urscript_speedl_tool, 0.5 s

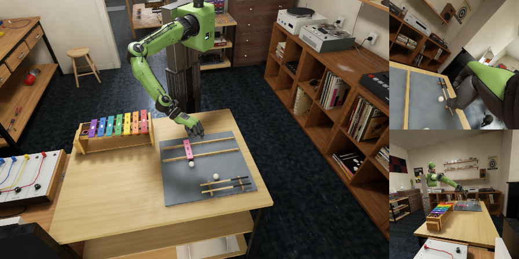R -16 784 803, 28 93 -25, 84 -36 -41, 21, tips 14 22 124, 15 73 126, 6 43 74, -10 40 66. Base. Camera 981, -2 68 74, 100 3 0

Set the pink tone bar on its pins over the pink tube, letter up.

speedl(in_tool([0.004, -0.013, 0.030, 0.00, 0.00, 0.00]), a=5)
rq_move(200)
set_thumb([0.000, 0.000, 0.000])
set_index([0.000, 0.000, 0.000])
set_middle([0.000, 0.000, 0.000])
set_ring([0.000, 0.000, 0.000])
set_base([0.000, 0.000, -0.002])
